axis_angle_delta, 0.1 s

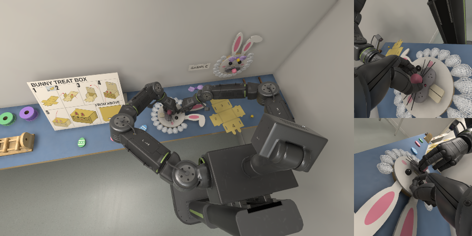R 479 79 23, 0 4 -100, 6 100 4, 0, tips 28 66 79, 24 92 102, 5 34 54, -9 31 49, -19 31 46. L 472 185 60, -1 0 -100, 46 89 0, 28, tips 16 -19 104, 21 -60 105, 6 -60 105, -8 -34 48, -18 -34 44. Base. Camera 20 296 1019, 39 -14 -91, -20 -98 7

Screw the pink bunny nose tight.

right position: 0.0 -0.2 -0.7; rotation: -1.00 -0.03 0.04 1.9; thumb: 0.0 0.0 0.0; index: -0.2 -1.3 0.4; middle: 0.0 0.0 0.1; ring: 0.0 0.0 0.0; little: 0.0 0.0 0.0
left position: 0.1 0.0 0.0; rotation: 0.07 -0.06 1.00 5.0; gripper: 3.0; thumb: 0.0 0.1 0.0; index: 0.0 0.0 0.0; middle: 0.0 0.0 0.0; ring: 0.0 0.0 0.1; little: 0.0 0.0 0.0
base: 0.0 0.0 0.0
